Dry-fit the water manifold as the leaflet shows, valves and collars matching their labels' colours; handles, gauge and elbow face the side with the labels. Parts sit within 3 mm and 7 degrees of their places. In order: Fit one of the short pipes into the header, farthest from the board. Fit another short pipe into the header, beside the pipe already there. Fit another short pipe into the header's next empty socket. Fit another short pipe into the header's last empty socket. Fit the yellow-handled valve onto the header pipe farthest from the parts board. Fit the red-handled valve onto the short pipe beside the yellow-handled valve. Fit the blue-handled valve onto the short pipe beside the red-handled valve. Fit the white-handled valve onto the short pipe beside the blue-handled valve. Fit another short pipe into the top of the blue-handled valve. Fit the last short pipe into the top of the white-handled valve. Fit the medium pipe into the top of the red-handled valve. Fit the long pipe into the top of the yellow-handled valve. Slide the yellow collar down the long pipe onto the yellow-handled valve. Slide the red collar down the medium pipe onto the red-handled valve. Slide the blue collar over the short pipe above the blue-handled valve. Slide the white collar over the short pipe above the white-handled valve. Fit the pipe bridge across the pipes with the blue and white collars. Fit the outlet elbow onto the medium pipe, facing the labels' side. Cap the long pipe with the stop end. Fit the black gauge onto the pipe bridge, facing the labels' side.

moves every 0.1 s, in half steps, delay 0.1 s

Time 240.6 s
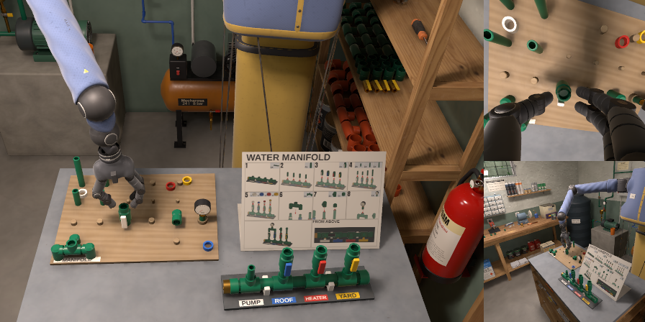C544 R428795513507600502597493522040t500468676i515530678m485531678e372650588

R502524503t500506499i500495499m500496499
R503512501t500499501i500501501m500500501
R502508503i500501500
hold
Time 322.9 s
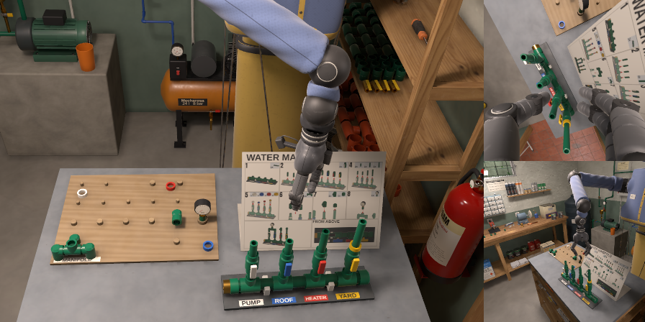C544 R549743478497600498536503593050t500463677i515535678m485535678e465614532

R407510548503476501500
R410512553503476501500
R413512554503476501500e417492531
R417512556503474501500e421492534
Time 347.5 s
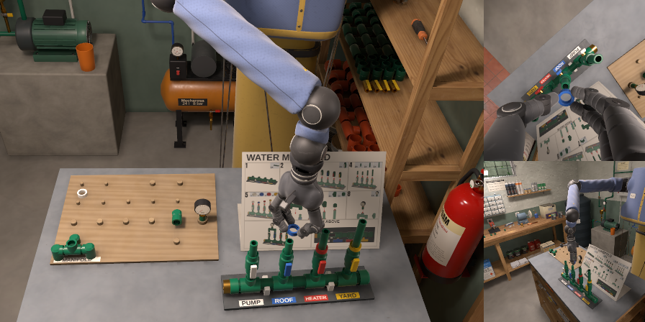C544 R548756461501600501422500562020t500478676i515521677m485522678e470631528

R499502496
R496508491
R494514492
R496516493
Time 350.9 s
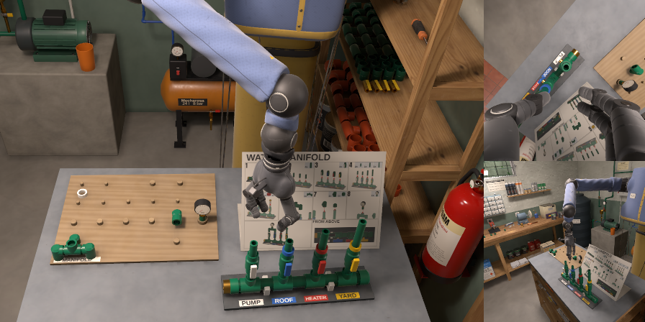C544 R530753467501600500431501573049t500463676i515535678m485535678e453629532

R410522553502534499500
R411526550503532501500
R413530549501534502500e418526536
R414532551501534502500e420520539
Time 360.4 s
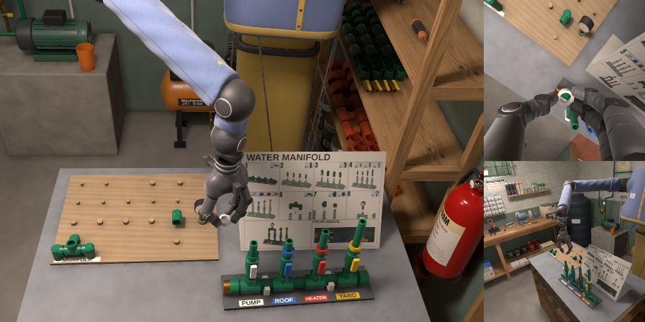C544 R506757467499600501580500560021t500478676i515521677m485521678e432633539

R583482451e593506466
R573488458
R552498470
R534506482
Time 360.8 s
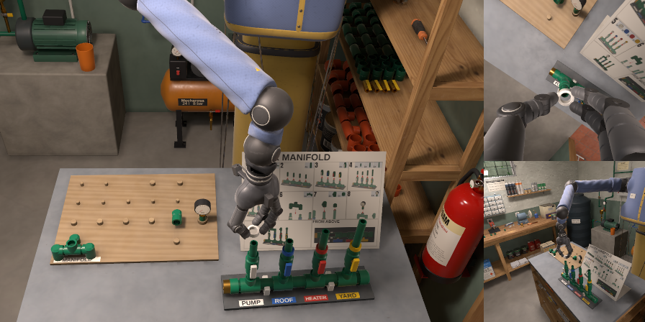C544 R523755457499600502580500560021t500478676i515521677m485521678e452633532

R514504493
R506500501
hold
R502498503498500501500
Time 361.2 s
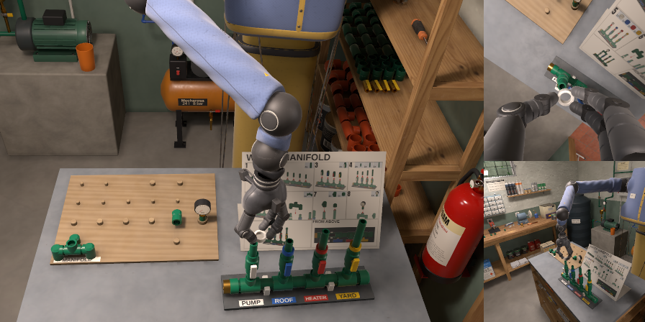C544 R526756455499600501580500560021t500478676i515521677m485521678e457634531

hold
hold
R495502503
R487508506498500501500
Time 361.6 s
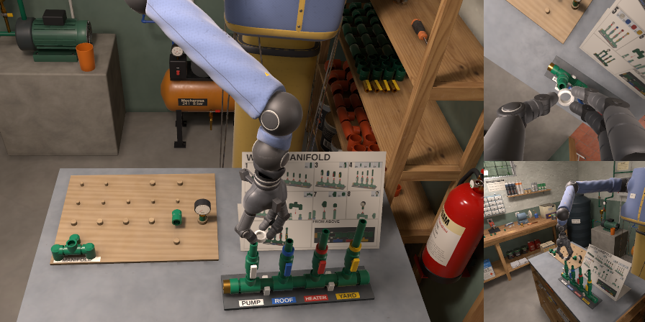C544 R526756455499600500580501560021t500478676i515521677m485521678e457634530

R486512507
R490514507497500499500
R496516505
R501516504
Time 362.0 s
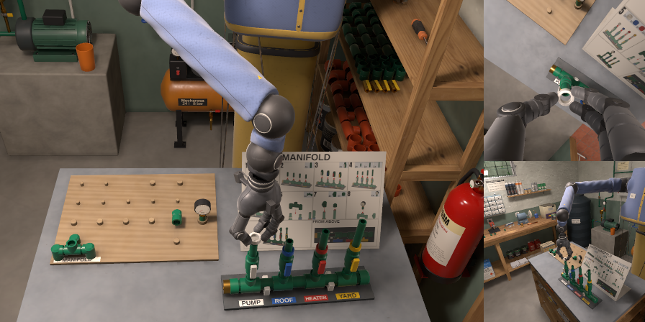C544 R523760456499600499580502560021t500478676i515521677m485521678e454636531

R504514502
R503514501
R501520502
R502528503
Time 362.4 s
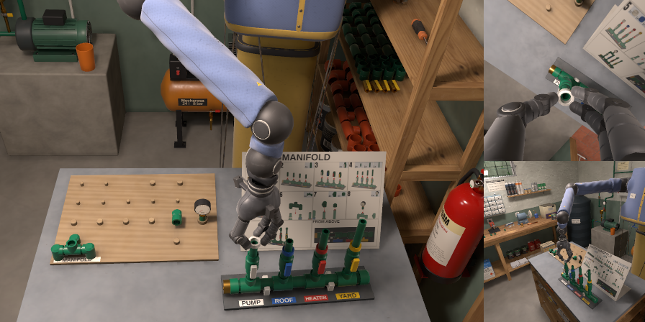C544 R523764456499600499580502560021t500478676i515521677m485521678e454638531

R502534503
R502536503
R501528502
R501518502
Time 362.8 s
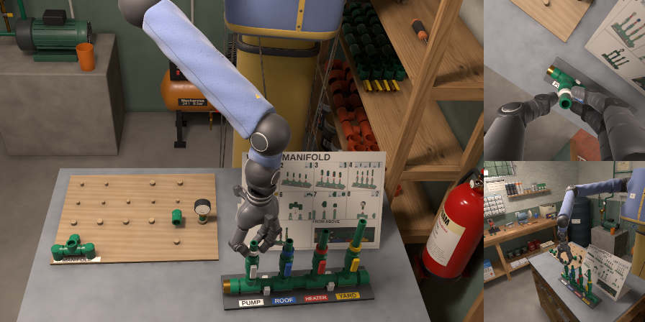C544 R523772456499600499580502560021t500478676i515521677m485521678e455643531

R502508503
hold
hold
hold
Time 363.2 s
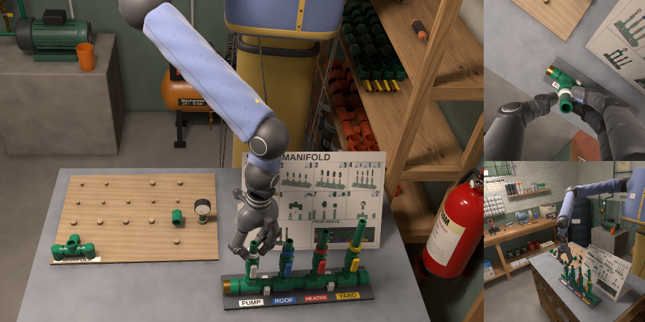C544 R523773456499600499580502560021t500478676i515521677m485521677e455645531

Rt500504499i500498500m500498500
Rt500500501i500499500m500499500
R502496503t500498500i500502500m500502500
R502494503t500497500i500503500m500503500
R502488503t500496499i500504500m500504500
R501478502t500492500i500508500m500508500
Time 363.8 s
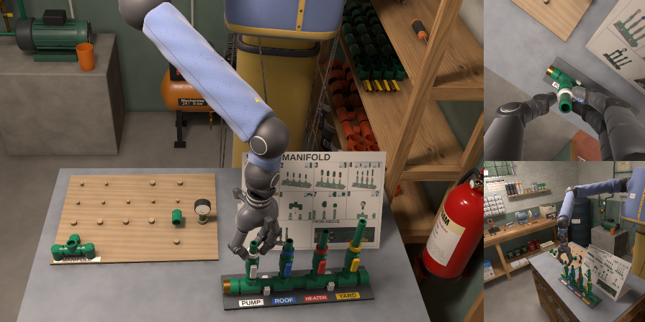C544 R523773456499600499580502560026t500475677i515523678m485523678e455645531

R501460502t500490500i500511500m500511500e504474499
R502446503e503466501
R498434504t500495500m500506500
R490434507501498502500
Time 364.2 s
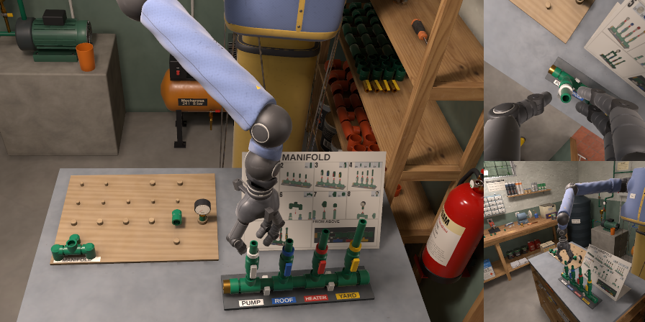C544 R523764456499600499580502560046t500465677i515534678m485533678e454639531

R473442506501494502500
R459460511502492499500
R440476514502488499500
R426490519502482499500
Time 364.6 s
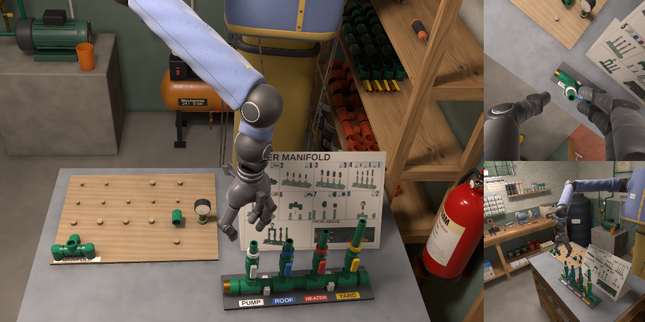C544 R515753457499600499577502564048t500464677i515535678m485535678e447632534

R412504520502478499500e441492523
R404514521502476499500
R404520521500476500500
R405528523501474502500
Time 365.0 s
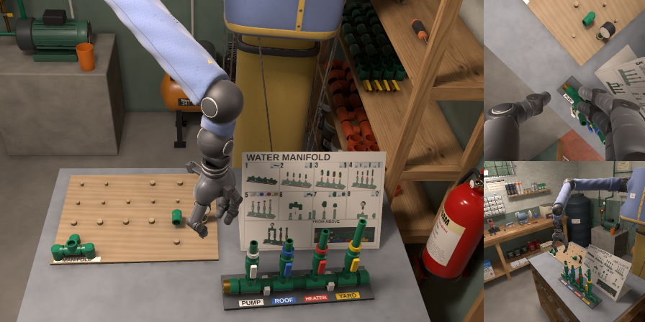C544 R494755461500600500565501576048t500464677i515535678m485535678e432629539

R406528522502474499500
R406530522502476499500e447510528
R404532521500476500500e451508528
R405530520500474500500
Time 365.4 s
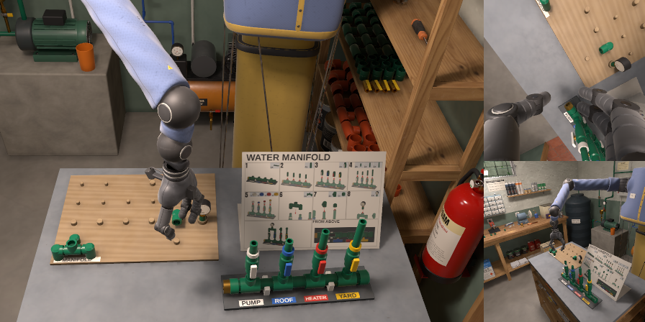C544 R473763465500600500549500587048t500464677i515535678m485535678e418630546

R405532523500474500500
R405530523501476502500
R404530521501476502500
R407530519500476500500e456530532
